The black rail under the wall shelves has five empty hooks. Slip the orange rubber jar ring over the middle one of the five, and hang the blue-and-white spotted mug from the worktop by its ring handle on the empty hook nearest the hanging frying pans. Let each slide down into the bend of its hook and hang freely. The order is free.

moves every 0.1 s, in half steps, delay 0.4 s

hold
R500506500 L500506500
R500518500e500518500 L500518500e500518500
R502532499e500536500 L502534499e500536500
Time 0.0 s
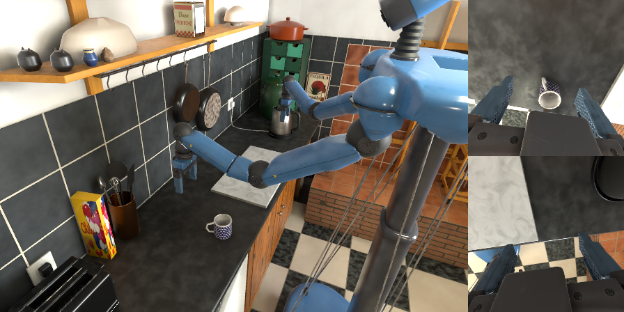C530 R583675679500600500541500591094e610633605 L454673497500600500542500591094e524637465

R500538500e500542500 L500538500e500542500
R498532501e500534500 L498530501e498534501
R500518500e500520500 L500516500e500520500
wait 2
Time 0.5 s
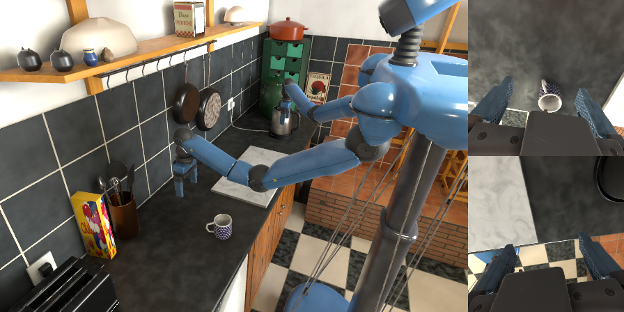C530 R583681679500600500541500591094e610639605 L454679497500600500542500591094e524644465

hold
hold
R481508481500498500460
R460518462500498500460
R444526446500496500460
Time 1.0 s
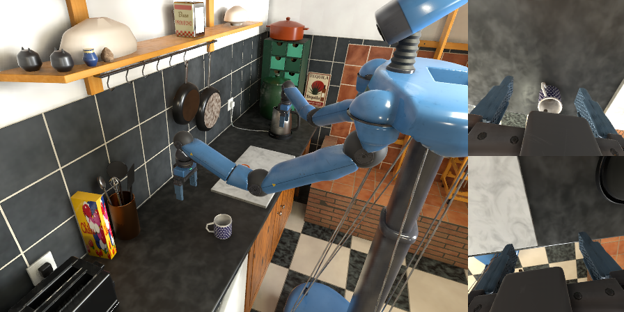C530 R583684679500600500541500591094e610642605 L454681497500600500542500591094e524646465

R434530435500494500500
R430534428500494500460
R430534428500494500470
R431534430
R430534433498496501500
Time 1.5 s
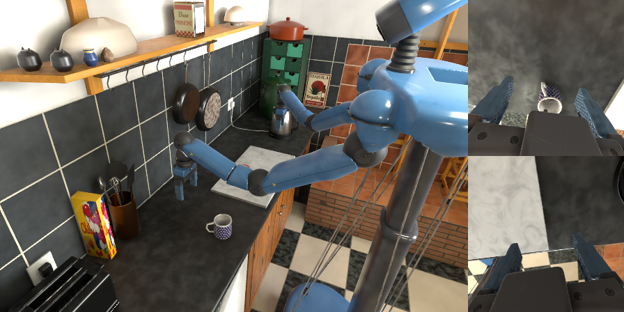C530 R572689668500600500538500592064e605650597 L454682497500600500542500591094e524646465

R430534433498494501500
R430534431500494500500
R430534428500494500500
R431532430500494500500
R431534430500494500500
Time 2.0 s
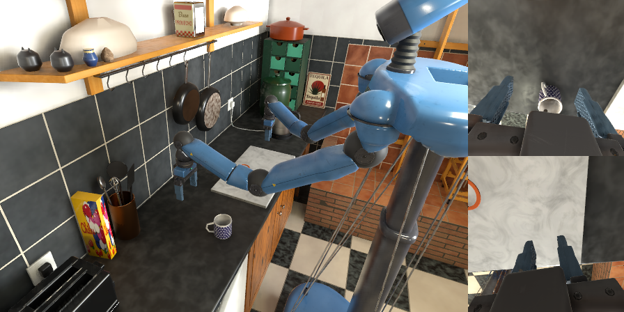C530 R552699648500600500534500594034e598657585 L454681497500600500542500591094e524646465

R430534431499494503500
R430532433499494503500
R433532434500496500500
R443526444500496500500
R458518459
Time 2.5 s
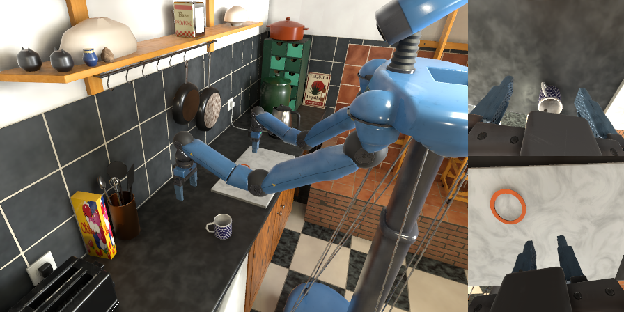C530 R530710626500600500528500596034e591660575 L454682497500600500542500591094e524646465

R479508477
R494502494
hold
hold
hold
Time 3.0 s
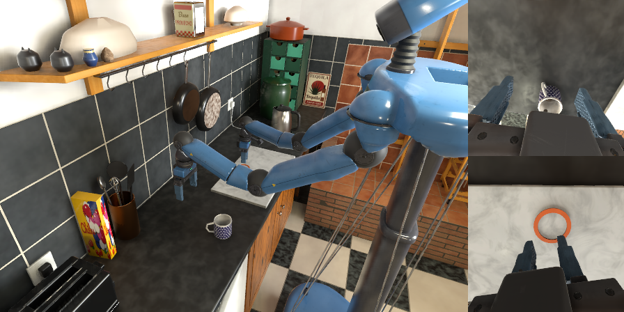C530 R519715615501600500526500597034e584659569 L454682497500600500542500591094e524646465

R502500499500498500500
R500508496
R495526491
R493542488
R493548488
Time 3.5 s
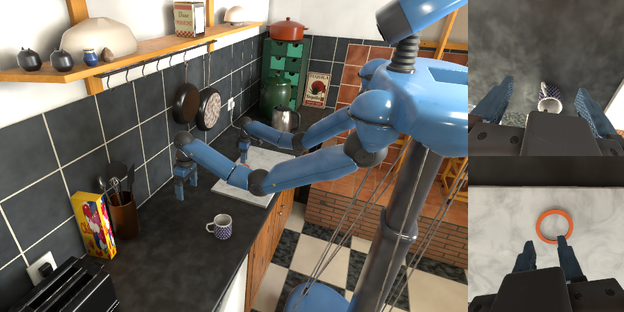C530 R519715615500600500525500597034e584659569 L454682497500600500542500591094e524646465

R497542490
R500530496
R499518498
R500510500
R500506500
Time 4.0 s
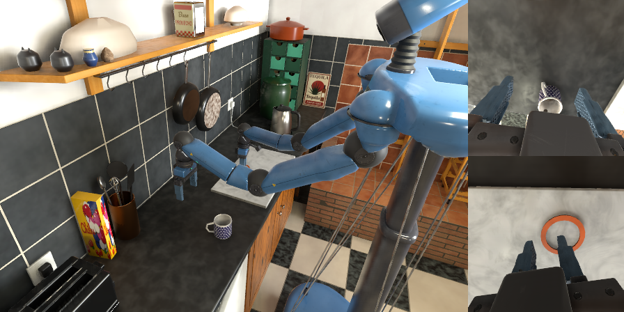C530 R518726613500600500525500597034e583659568 L454682497500600500542500591094e524646465

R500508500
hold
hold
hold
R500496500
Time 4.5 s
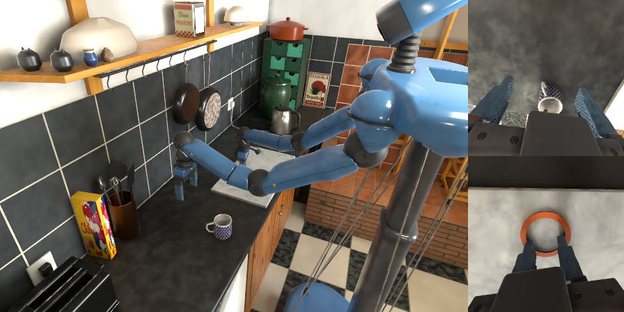C530 R517728612500600500525500597034e583658568 L455681497500600500542500591094e524646465

R499482498
R486476487
R477482474
R476496472
R482510478
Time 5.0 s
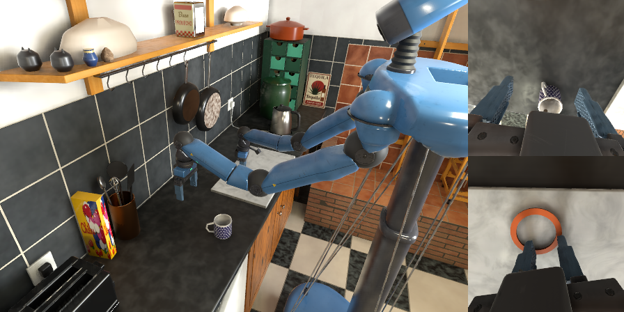C530 R517727612500600500525500597034e583659568 L454682497500600500542500591094e524646465

R489516488
R496516497
R501512502
R503508501
R502506499
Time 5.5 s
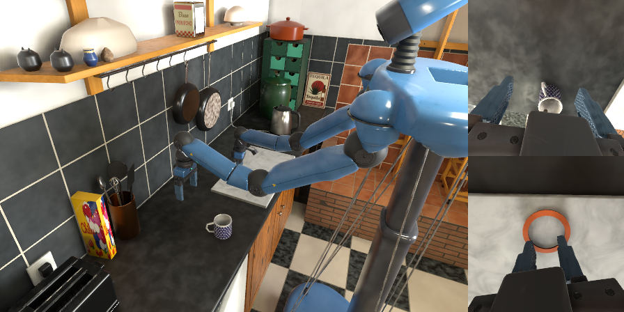C530 R512727606500600500525500597034e580657566 L454682497500600500542500591094e524646465

R502508499
hold
hold
R502496499
R502484499
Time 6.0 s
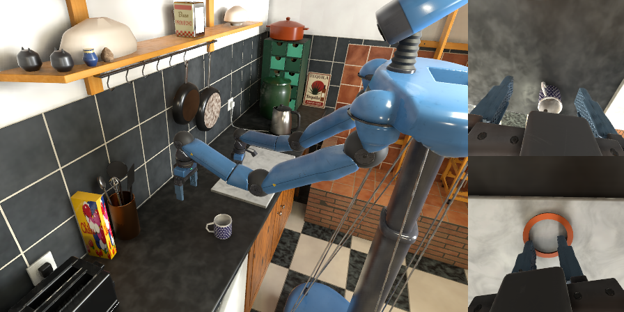C530 R512728607500600500525500597034e580656566 L455681497500600500542500591094e524646465

R500470500
R499468498
R491474487
R480482475
R478490475
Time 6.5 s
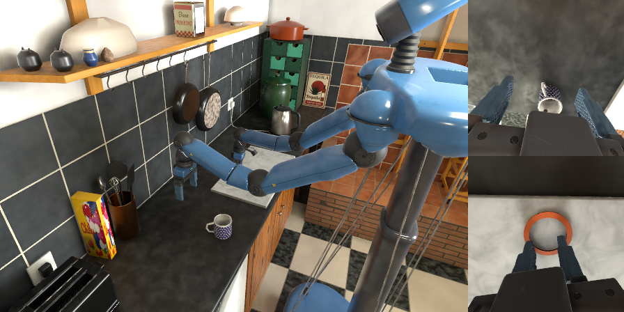C530 R512725607500600500525500597034e580657566 L454682497500600500542500591094e524646465

R482494483
R489496492
R498498496
hold
hold
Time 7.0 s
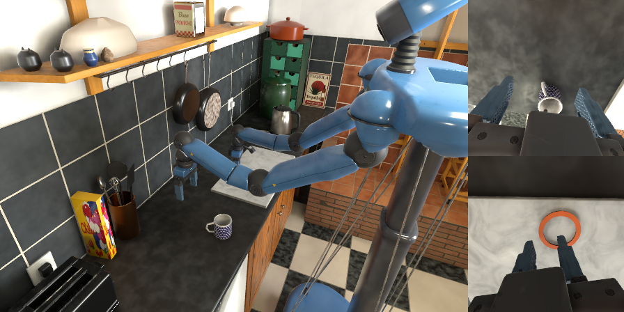C530 R508721602500600500525500597034e578656564 L454682497500600500542500591094e524646465

R500498500
hold
R500506500
R500518500
R500524500
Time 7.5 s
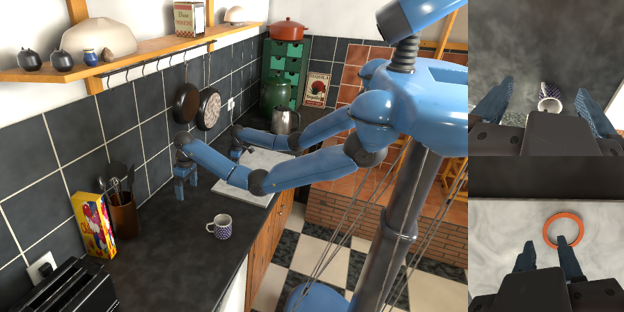C530 R507720601500600500525500597034e578656564 L454681497500600500542500591094e524646465

R500526500
R502524499
R502516499
R500512500
R500508500
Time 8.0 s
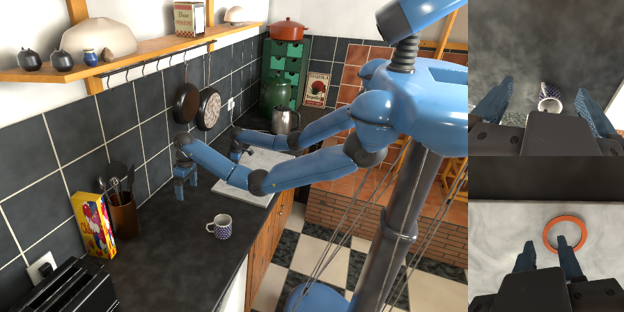C530 R507725601500600500525500597034e577655564 L454682497500600500542500591094e524646465

R500506500
R500504500
R500504500
hold
hold
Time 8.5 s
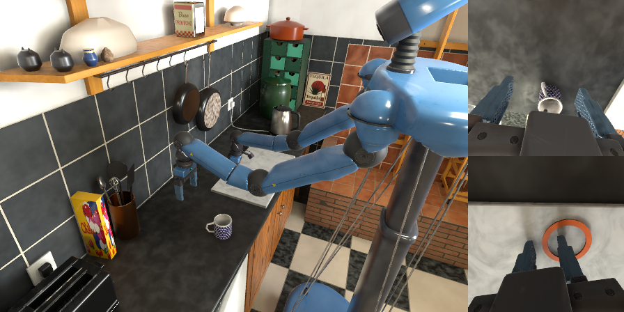C530 R507729601500600500525500597034e576654565 L454682497500600500542500591094e524646465

R500504500500500500466
hold
hold
hold
hold
hold
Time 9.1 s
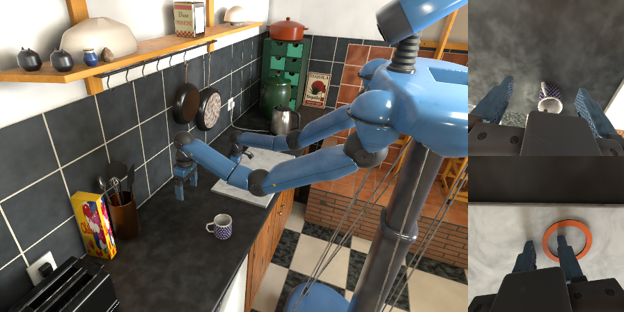C530 R507729601500600500525500597029e576654565 L454681497500600500542500591094e524646465

R502500499
R502482499
R500458500
R493432495500500504500
R482418487500500509500
R466412475504498516500
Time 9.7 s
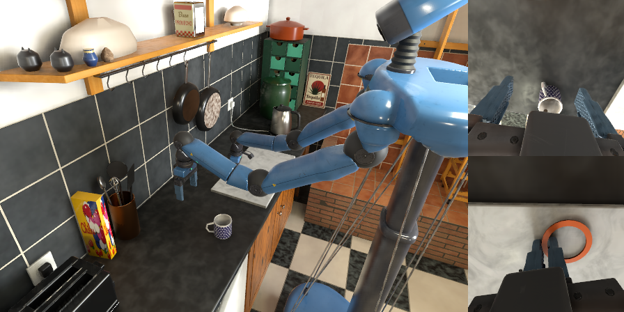C530 R507727601500600500525500597011e577655564 L454682497500600500542500591094e524646465

R452414464505498522500
R447416460504498525500
R443414460503498528500
R443416460503496528500
R445414461503496528500
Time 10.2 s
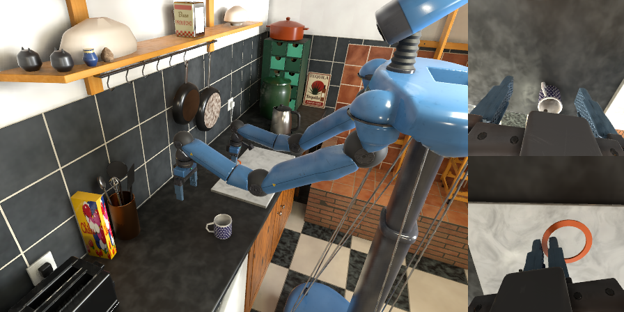C530 R500706596488599502524501597011e579658560 L454681497500600500542500591094e524646465

R445414461503498528500
R445414461505498527500
R444414459505496527500
R444414459505498527500
R444412459504498529500
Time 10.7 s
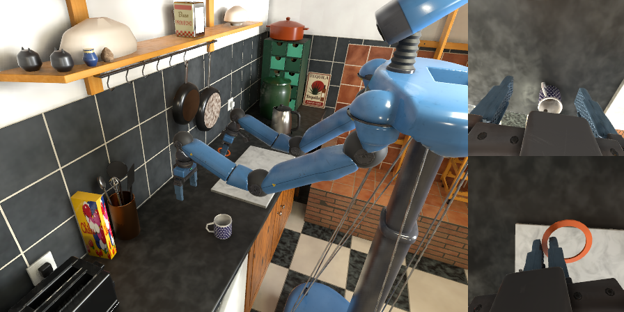C530 R486684586465593505521503598011e576658556 L454682497500600500542500591094e524646465

R447412460504498529500
R448412462505498527500
R447410460505496527500
R447412460503496528500
R447412460503498528500
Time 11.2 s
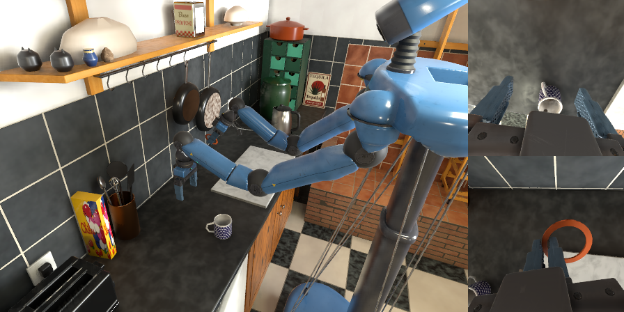C530 R470660575441581508518503598011e570654551 L454682497500600500542500591094e524646465

R447410460506498528500
R449412459506496528500
R449412459505496527500
R449408459503498528500
R451410458503498528500
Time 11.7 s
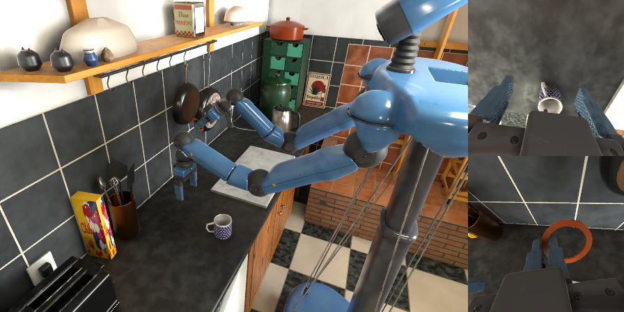C530 R454633563421560510514503599011e563646546 L454682497500600500542500591094e524646465

R452410460506498528500
R451410458506498528500
R452410460503498528500
R452408460503496528500
R453412462505496527500
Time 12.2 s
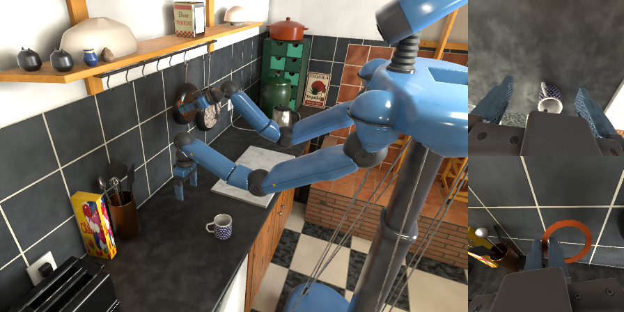C530 R441610552409540510511502599011e556636540 L454682497500600500542500591094e524646465

R462428466505498522500
R473446476502498517500
R486472487501500511500
R496492497
hold
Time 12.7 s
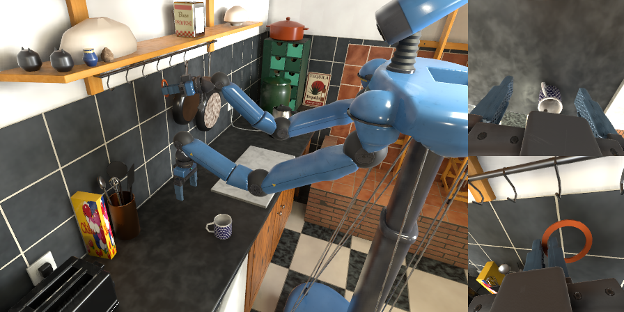C530 R427586541401515508508501600011e550622535 L454682497500600500542500591094e524646465

hold
hold
hold
R489498506
R475496513
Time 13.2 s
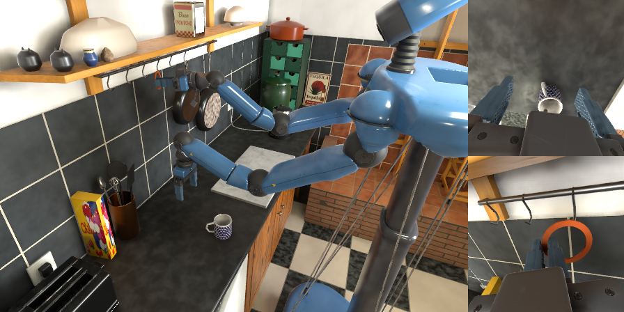C530 R424581539401508508508500600011e549620534 L454682497500600500542500591094e524646465

R463494520
R457496521
R463502520
R470510516
R481518510
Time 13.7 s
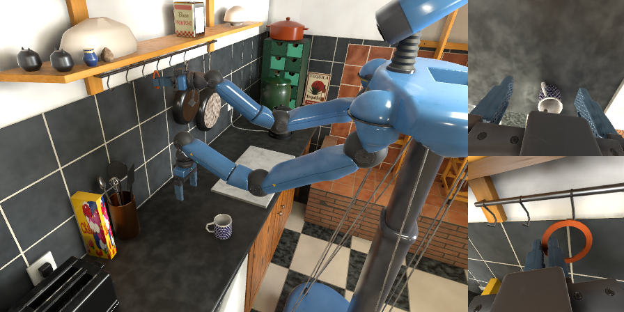C530 R420580541401508508508500600011e547614535 L454681497500600500542500591094e524646465

R491520505
R496520502
R498516501
R500508500
hold
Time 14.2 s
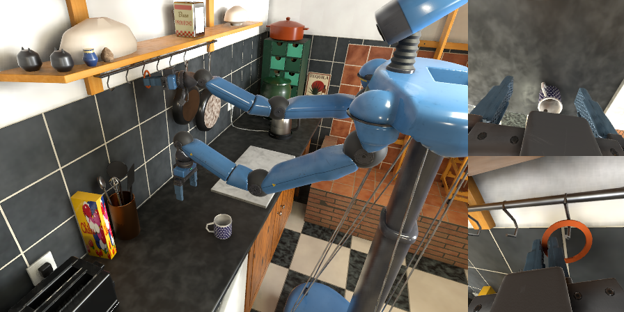C530 R411584545401508508508500600011e546603537 L454682497500600500542500591094e524646465

hold
hold
hold
hold
R502498499
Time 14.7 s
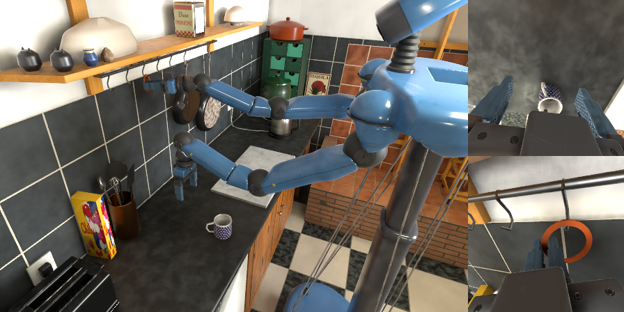C530 R411586545401509508508500600011e546604537 L454682497500600500542500591094e524646465

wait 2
R503500501500500500540 L499500478502496508500
R503502501500500500540 L499500451504490516500
R502502499500500500540 L498498428505486522500
R503502496500500500540 L496498416505484527500
R504498495500500500540 L499498412506484528500
R505498497500500500540 L498498411506482528500
R506498499500500500532 L497498409506482528500
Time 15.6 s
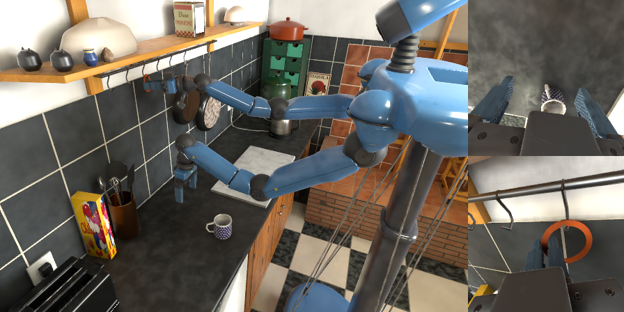C530 R411586546401509508508500600028e546605537 L454681488489599502535502594094e529655459

R508500498 L499498403507482526500
R519500492 L500498401506480520500
R531502486 L501498400503480514500
R545506478 L503500399503480510500
R556514473499502498500 L503500399502480504500
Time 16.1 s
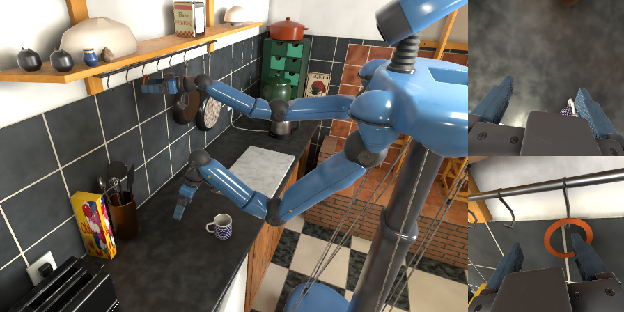C530 R412586545401509508508500600084e546608537 L453681465465593504520503598094e542669445

R559532466496504493500 L506500400503480496500
R557554463493508488500 L508500399502480492500
R554572460492512484500 L508500399502478487500
R552580457492514481500 L508502400502478483500
R553584459492514481500 L510502400501480481500
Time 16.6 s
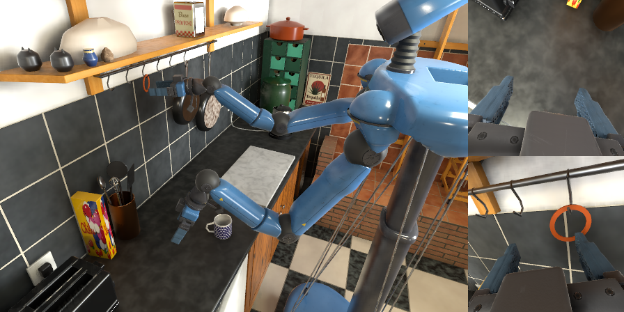C530 R425590538401511509510501600084e551626533 L454681434456590500499500600094e546672434

R551584459491516482500 L509500402501482481500
R551584459490516481500 L509500418501484486500
R553584459491514480500 L507500440501486488500
R554584460491514480500 L505498470
R554586460490514481500
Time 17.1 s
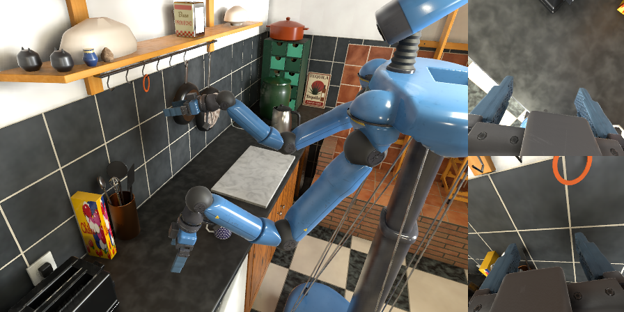C530 R439610529405527519521506598084e560642524 L456681408469595495481499598094e540667423

R554584460490514481500
R555584459491516480500 L501500502500500500500
R554584458492516481500 L500500500
R554584456492514481500
R554582458490514481500
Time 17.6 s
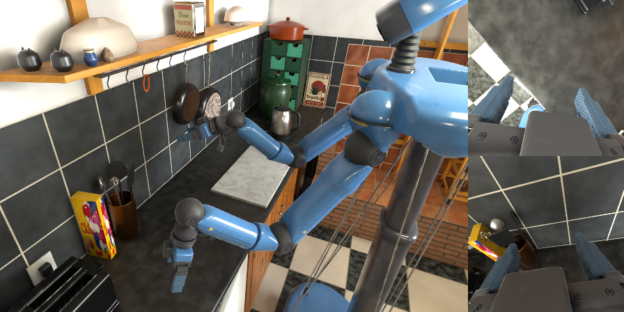C530 R454633517415545528535509593084e569652516 L457681397476597494473500596094e537665420

R554582458490514481500
R555582459491514480500
R555582459491514480500
R554582458490514481500
R554580458491514482500
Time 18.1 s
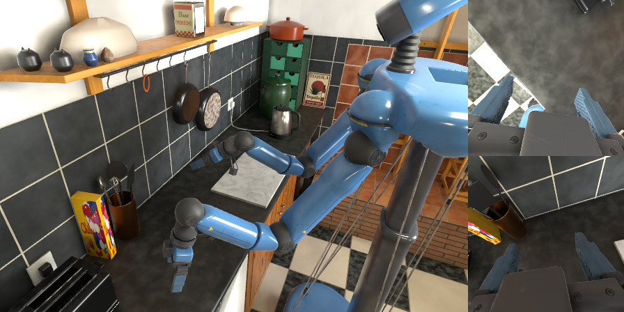C530 R471659504431564534551509586084e577659510 L457681397477597494473500596094e537665420

R556582457492514481500
R556582457491514480500
R556580457490512481500
R554578458491512482500
R548566466492512484500
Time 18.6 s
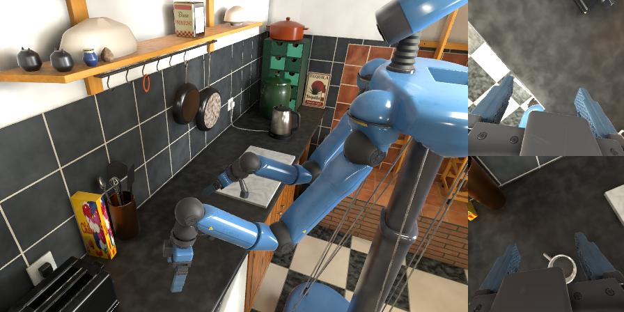C530 R484680494447576537562506578084e583662505 L457681398477597494473500596094e537665420

R533546476493508488500
R518524486496504493500
hold
hold
hold
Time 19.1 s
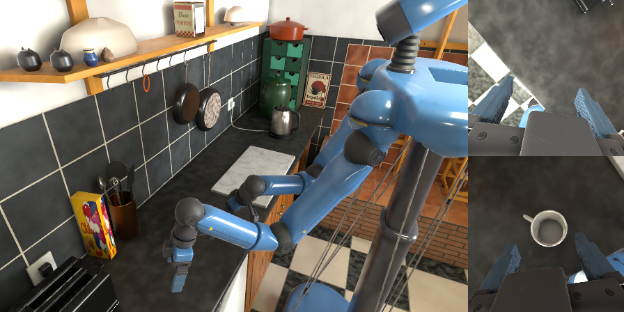C530 R499701482466587536572500569084e587664503 L457681397477597494473500596094e537665420

hold
hold
R500500500
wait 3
R495504507505498504510
R488510515509496509500
R483518523514496513500
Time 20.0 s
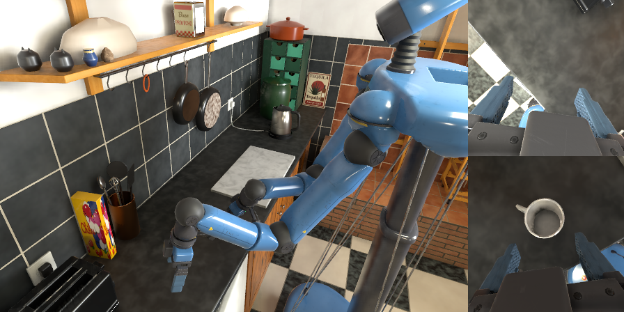C530 R500702482467587535573500569084e587663502 L457681397477597494473500596094e537665420

R479526525516498517500
R482540521515498515500
R483552520514498513500
R484556517511500512500
R483554516511500512500
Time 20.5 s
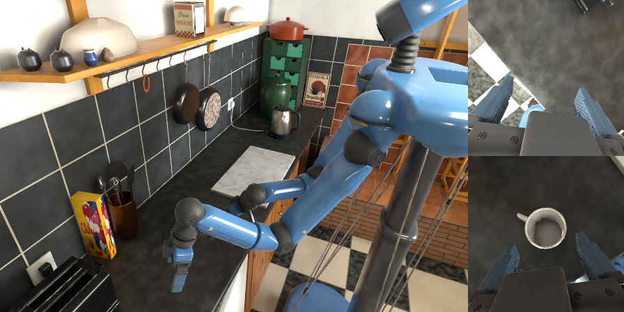C530 R496706486458580542571500570094e588665503 L457681397477597494473500596094e537665420

R483544516510498511500
R486534516509498509500
R487522514506500508500
R491512509504500507500
R496506505
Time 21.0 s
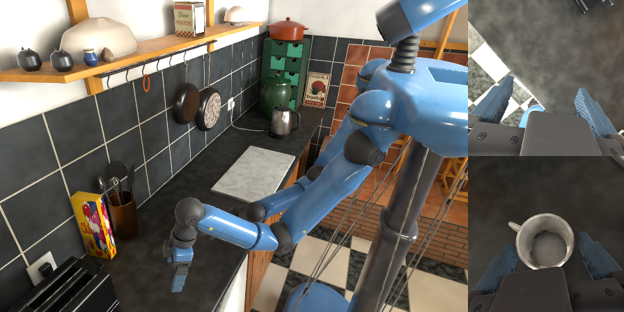C530 R491721491449570551571500571094e588664503 L457681397477597494473500596094e537665420

hold
hold
hold
R500498500500500500472
hold
